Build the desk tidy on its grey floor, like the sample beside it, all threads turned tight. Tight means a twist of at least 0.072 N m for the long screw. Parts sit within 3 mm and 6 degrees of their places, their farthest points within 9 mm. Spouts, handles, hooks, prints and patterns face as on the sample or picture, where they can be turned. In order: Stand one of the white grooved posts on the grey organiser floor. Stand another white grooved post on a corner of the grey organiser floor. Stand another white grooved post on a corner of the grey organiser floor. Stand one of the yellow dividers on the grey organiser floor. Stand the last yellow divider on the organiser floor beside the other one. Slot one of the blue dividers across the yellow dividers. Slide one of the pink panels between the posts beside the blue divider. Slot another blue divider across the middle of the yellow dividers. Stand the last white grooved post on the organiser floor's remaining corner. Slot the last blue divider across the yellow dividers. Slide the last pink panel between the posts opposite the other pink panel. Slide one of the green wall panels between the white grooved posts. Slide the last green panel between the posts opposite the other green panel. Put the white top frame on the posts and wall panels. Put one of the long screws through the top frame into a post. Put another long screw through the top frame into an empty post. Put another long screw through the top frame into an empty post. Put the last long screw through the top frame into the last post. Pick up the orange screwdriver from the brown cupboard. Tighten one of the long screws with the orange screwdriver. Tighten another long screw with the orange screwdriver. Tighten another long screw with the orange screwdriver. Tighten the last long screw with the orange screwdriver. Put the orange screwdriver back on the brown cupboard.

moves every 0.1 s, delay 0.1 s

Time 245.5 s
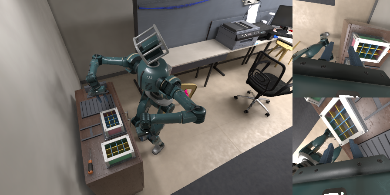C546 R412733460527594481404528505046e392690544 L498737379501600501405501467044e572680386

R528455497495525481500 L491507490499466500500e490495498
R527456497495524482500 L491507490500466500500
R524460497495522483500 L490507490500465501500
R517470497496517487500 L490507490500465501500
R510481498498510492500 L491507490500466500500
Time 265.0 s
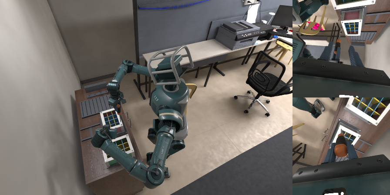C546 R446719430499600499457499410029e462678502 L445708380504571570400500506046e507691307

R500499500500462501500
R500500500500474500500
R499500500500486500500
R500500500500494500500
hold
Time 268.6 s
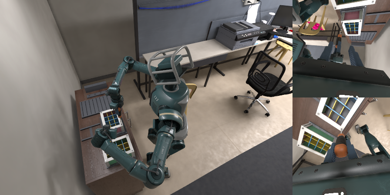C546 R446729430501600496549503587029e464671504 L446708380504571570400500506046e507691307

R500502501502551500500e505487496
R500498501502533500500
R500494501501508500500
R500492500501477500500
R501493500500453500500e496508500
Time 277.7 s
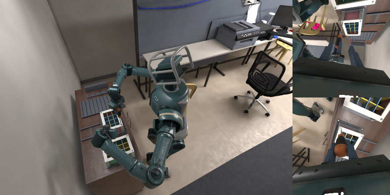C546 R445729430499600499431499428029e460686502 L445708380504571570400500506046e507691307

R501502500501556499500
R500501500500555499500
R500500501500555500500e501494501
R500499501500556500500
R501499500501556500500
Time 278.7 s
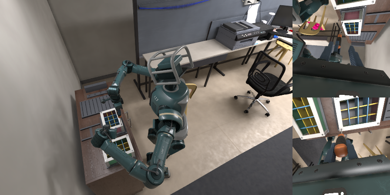C546 R445729430501600498459503591029e462680503 L445708380504571570400500506046e507691307

R501500499500556499500
R501500499500555499500
R500500499499555499500e503491502
R500500500499556500500
R500499500499552500500
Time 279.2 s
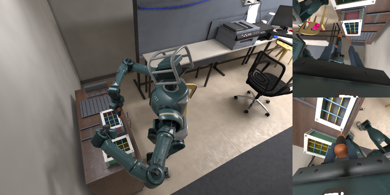C546 R446729430500600497565502576029e463675504 L445708380504571570400500506046e507691307

R500495500499533500500
R499491499500508500500
R500492500500477500500
R500494500500453500500e499504501
R500497501500443500500e498507500
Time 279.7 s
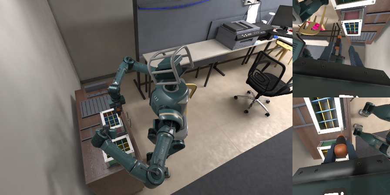C546 R446726430500600496587502548029e464673504 L445708380504571570400500506046e507691307

R500499500500441500500
R500500500500440500500
R500500500500441500500e497509497
R500500500500441500500
R500500500500440501500e498507498
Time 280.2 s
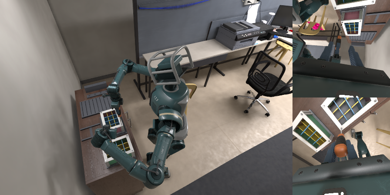C546 R446726430502600497499503600029e462678503 L445708380504571570400500506046e507691307

R500500500500440501500
R500499500500440500500
R499499500500441500500e499505498
R499499500500441500500
R500500500500440501500
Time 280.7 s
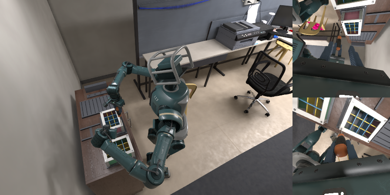C546 R445726430502600499410502544029e461682502 L445708380504571570400500506046e507691307

R500500500500440500500e499504499
R500500500500440500500
R499500500500441501500
R500500500500441501500e499505499
R500499500500441500500
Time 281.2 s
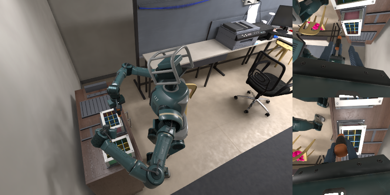C546 R445726431500600500420500440029e460685502 L445708380504571570400500506046e507691307

R500499499500441500500e500502501
R500500499500440501500
R500502500500440501500
R500503500500444500500
R500502500500465500500
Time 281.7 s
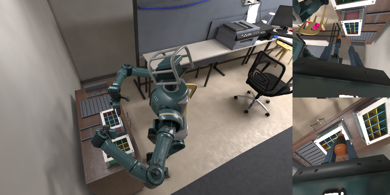C546 R445726430498600499518499402029e460688502 L445708380504571570400500506046e507691307

R500501500500487500500
hold
R500500500
R500501500500501500500
R500505501500504499500
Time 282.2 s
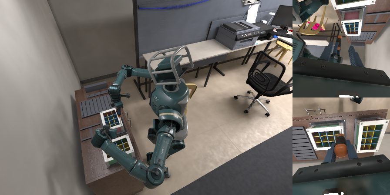C546 R445727430498600498548499412029e460689502 L445708380504571570400500506046e507691307

R501509501500509498500
R500507501500519499500e500499501
R500502501500530500500
R500500501500543500500
R500501500501551500500
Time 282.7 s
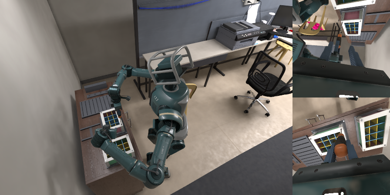C546 R445730431500600498528498404029e460690503 L445708380504571570400500506046e507690307

R499501500501554500500e501494500
R500501501501555500500
R500501501500556500500
R500501501501556500500
R500501501501556500500
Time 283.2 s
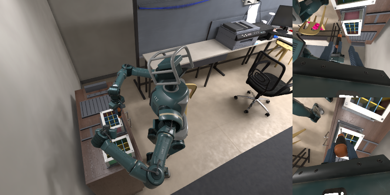C546 R445730431500600499430499428029e460688503 L445708380504571570400500506046e507691307

R500501501501555500500e501493501
R500501501501556500500
R500501501501556500500
R500501500501556500500
R500501500501555500500
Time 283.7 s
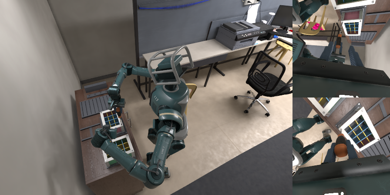C546 R446730431501600499403501523029e461685503 L445708380504571570400500506046e507691307

R500501501501555500500e501493500
R500501501501556500500
R500501501501556500500
R500501500501555500500e502491500
R500501500502556500500
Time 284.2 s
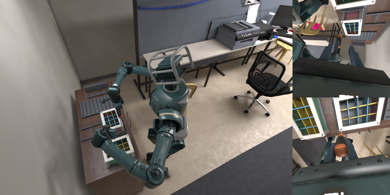C546 R446730431501600498470503595029e461683504 L445708380504571570400500506046e507691307

R500501500502556500500
R500502501501555500500
R500502501501556500500
R500502501501556500500e502491499
R500501501502552500500
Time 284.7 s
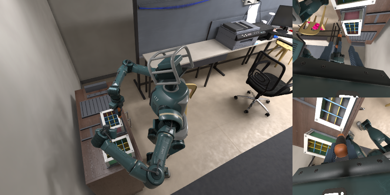C546 R446729431501600497566502575029e462679504 L445708380504571570400500506046e507691307

R500497501502533500500
R500493501501508500500
R500491501501477500500
R500493499500453500500e499503498
R500497499500442499500e499504499
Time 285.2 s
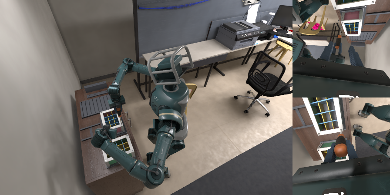C546 R446727431500600498588501547029e463676504 L445708380504571570400500506046e507691307

R500499500500441500500
R501500500500441500500
R500500500499441500500
R500499500500440499500
R500499500500440500500e499505499
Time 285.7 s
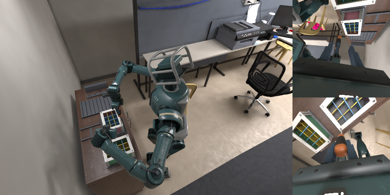C546 R446727431501600498500502600029e462681503 L445708380504571570400500506046e507691307

R500500500500440500500
R499500500500441500500
R499500500500441500500e499505499
R500499500500441500500
R500499500499440500500
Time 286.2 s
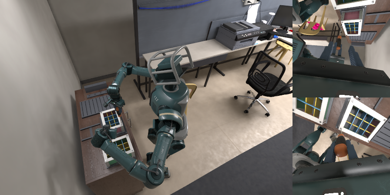C546 R445727431501600500411501545029e461684502 L445708380504571570400500506046e507691307

R500500500500440500500e499505500
R499500500500440500500
R500500499500440500500
R500500499500440500500e500503501
R500500500500440500500e501494501
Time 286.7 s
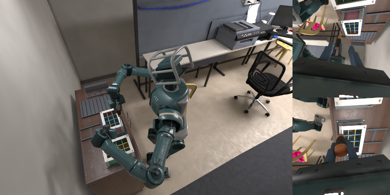C546 R445727431500600499420500440029e460687502 L445708380504571570400500506046e507691307

R500499500500440500500e502490504
R500500500500440500500
R500502500500440500500
R500504500500445500500e499507501
R500506500500469500500e500503502
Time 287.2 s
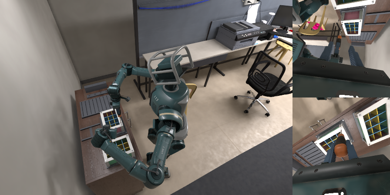C546 R445727431499600499507499400029e460686502 L445708380504571570400500506046e507691307

R500508500500495500500
R500506500500517500500
R500503500500531500500
R500503500500543500500
R499504500500552500500
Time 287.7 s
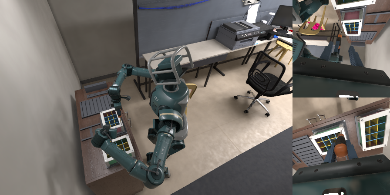C546 R445729431499600499528499404029e460687503 L446708380504571570400500506046e506691307

R499504500500556500500e501495502
R499504500500556500500
R500504500500556500500
R500504501500557500500
R500504501500557500500
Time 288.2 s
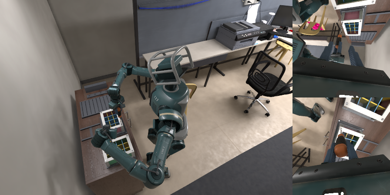C546 R445729431500600499431499428029e461685503 L446708380504571570400500506046e506691307

R500504501501557500500e501494500
R500504500501557500500e501493500
R500504500501557500500e501494500
R500504501501557500500e501495500
R500504501501557500500e501496500
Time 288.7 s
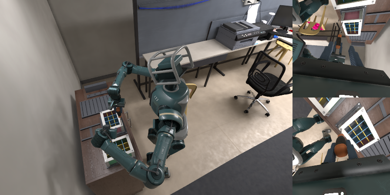C546 R446729431500600499403501523029e461682503 L446708380504571570400500506046e507691307

R500504501501556500500e501496501
R500505501501556500500e502492501
R500505501501557500500
R500505501501557500500
R499505501501556500500
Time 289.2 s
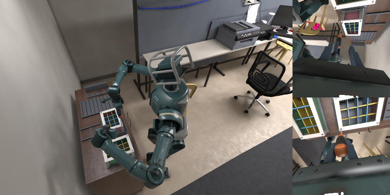C546 R446729431501600498470502595029e462678504 L446708380504571570400500506046e507691307

R499505501501556500500
R499505501502557500500e502492498
R499505501502557500500e503489498
R499505501502557500500e503489498
R500505502502553500500e503490498
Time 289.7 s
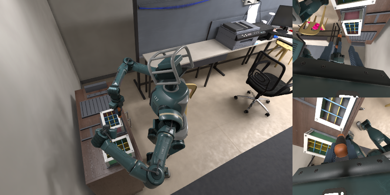C546 R446729430501600497565502576029e463674504 L446708380504571570400500506046e507691307

R500505502502534500500
R500505502502513500500
hold
hold
R499499500501501500500
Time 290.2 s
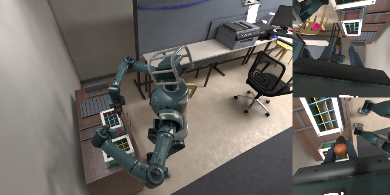C546 R446729430500600496594501535029e464671504 L446708380504571570400500506046e507691307

R500492498500496500500
R500490499500476500500
R501493500500453500500
R500497500500443500500e497509500
R500499500499441500500
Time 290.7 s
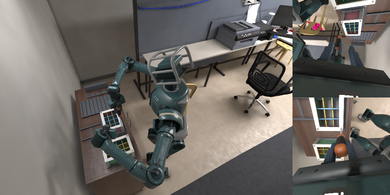C546 R446726430500600497583501556029e464673503 L445708380504571570400500506046e507691307

R500500500500440500500e498507500
R500500500500440501500
R500500500500440501500
R500500500500441500500
R499499500500440500500e498507499
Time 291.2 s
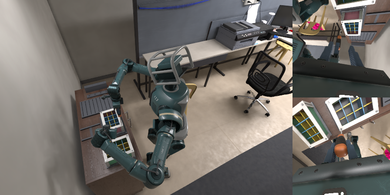C546 R446726431500600498477502597029e462678503 L445708380504571570400500506046e507691307

R500499500500440500500
R500500500500440501500
R500501500500441501500e499505500
R499500500501440500500
R500499499501441500500
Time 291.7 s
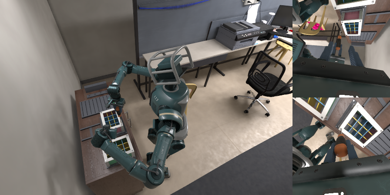C546 R445726431500600498403500524029e461682503 L445708380504571570400500506046e507691307

R500499499500441500500
R500500500500441501500e499505500
R499500500500440501500
R500500500500440500500
R500500499500440500500e500503501
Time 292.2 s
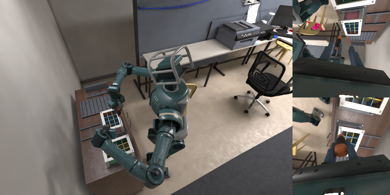C546 R445726431499600499435498424029e461685502 L445708380504571570400500506046e507691307

R500500499500441500500
R500501500500440501500
R500503500500444501500
R500503500500465500500
R500500500500487500500
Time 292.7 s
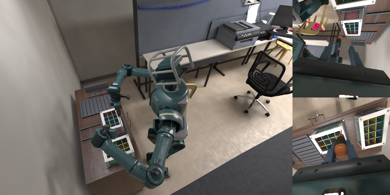C546 R445727430499600498536498407029e460688502 L445708380504571570400500506046e506691307

hold
R500500500
hold
hold
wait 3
R500506500501503498500
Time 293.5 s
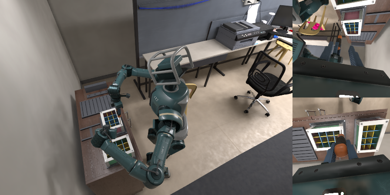C546 R445727430499600498547499412029e460689502 L445708380504571570400500506046e506691307

R500510501501508497500e500501501
R500508501500519498500
R500502501500531500500
R500502500500543500500
R500502500500553500500
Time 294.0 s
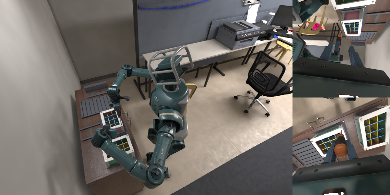C546 R445730431501600498513498401029e460689503 L445708380504571570400500506046e506691307

R500502500500557500500
R500502501500558500500e501494503
R500501501500558500500
R500501500501556500500
R500501500501542500500
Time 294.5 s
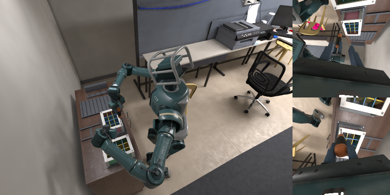C546 R445730431501600497427498431029e460687504 L445708380504571570400500506046e506691307

R500501500500528500500
R500501500500521500500
R500501500500519500500
R500501500501519500500
R500501500501520500500e501494501
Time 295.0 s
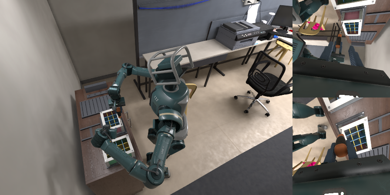C546 R445730431500600497401500484029e461686504 L445708380504571570400500506046e506691307

R500501500500520500500
R500501501500519500500
R499501500500519500500
R499501500501519500500
R500501500501519500500
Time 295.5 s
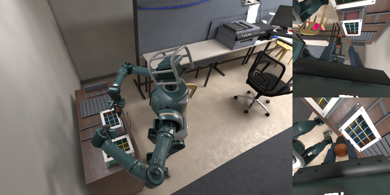C546 R445730431500600497402501521029e461684504 L445708380504571570400500506046e507691307

R500501501501519501500
R500501501500519501500
R499501501500520500500
R499501500501520500500
R500501500501519500500
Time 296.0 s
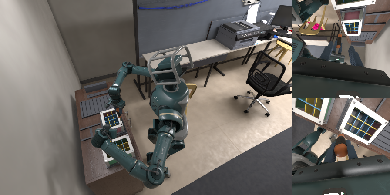C546 R446730431500600497414501551029e461684504 L445708380504571570400500506046e507691307

R500501500501519501500
R500501501501519500500
R499501501501519500500e501495500
R499501501501519500500
R500501501501520500500
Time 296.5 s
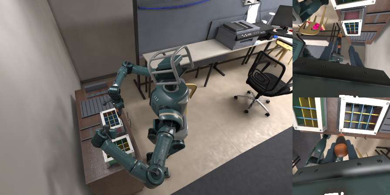C546 R445730431500600498441502581029e461683504 L445708380504571570400500506046e507691307

R500501501501520501500
R500501501501519501500
R499501500501519500500
R499501500501519500500
R500501501501519500500
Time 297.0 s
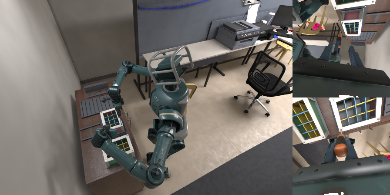C546 R446730431500600498474502596029e461682504 L445708380504571570400500506046e507691307

R500502501501519501500
R500502501501520501500e501494498
R499502501501520500500
R499502501501519500500
R500502501502519500500
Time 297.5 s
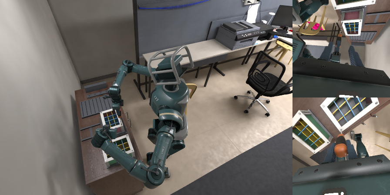C546 R446730431500600498510502599029e462680504 L445708380504571570400500506046e507691307

R500502501502519500500
R500502501502519500500
R500502501501519500500
R500502501501519500500
R500502501502519500500
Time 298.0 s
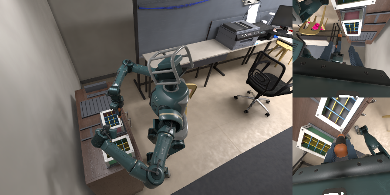C546 R446730431500600498544502590029e462679504 L445708380504571570400500506046e507691307

R500502501502520500500e501495497
R500502501502520500500
R500502501502519500500
R500502501502519500500
R500502501502519500500
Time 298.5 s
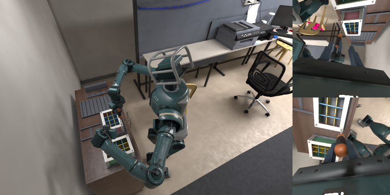C546 R446730430500600498573501568029e462677503 L445708380504571570400500506046e507691307

R500502502501519500500
R500502502501519500500e502493499
R500502501502519500500
R500502501502513500500
R500502501502506500500
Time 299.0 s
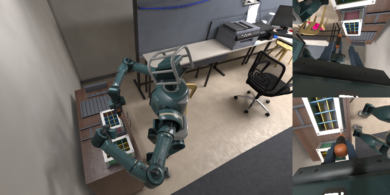C546 R446730430500600498592501538029e463675503 L445708380504571570400500506046e507691307

R500502501501503500500
R500502501
hold
hold
R500496500
R500491500501495500500
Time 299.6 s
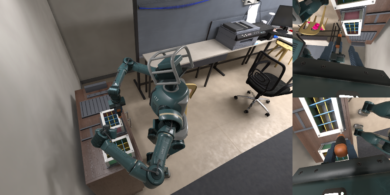C546 R446730430500600498594501534029e463674503 L445708380504571570400500506046e507691307

R500490499501475500500
R500494499500453500500
R500498500500442500500
R500499501500441500500e498507502
R500499500499441500500
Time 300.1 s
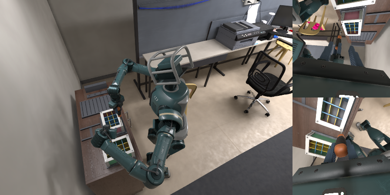C546 R446727431500600499551501586029e463676503 L445708380504571570400500506046e507691307

R500499500499441500500
R500500500500440500500e498508500
R500500500500440501500
R500499499500440501500
R500499500500440500500e499506500
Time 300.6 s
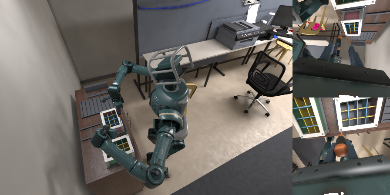C546 R446726431499600498447501585029e462681504 L445708380504571570400500506046e507691307

R500500500500441500500
R499500500500441500500
R499500500500441501500e499504499
R500500499500440501500
R500500500500440501500
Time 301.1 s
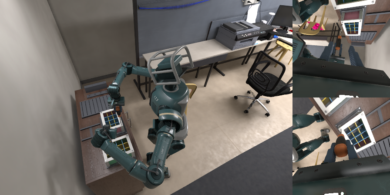C546 R445726431499600497400499491029e461684504 L445708380504571570400500506046e507691307

R500500500500441500500
R500499500500441500500e499504497
R500500499500440501500
R500500499500440501500
R500500500500440501500e500502499
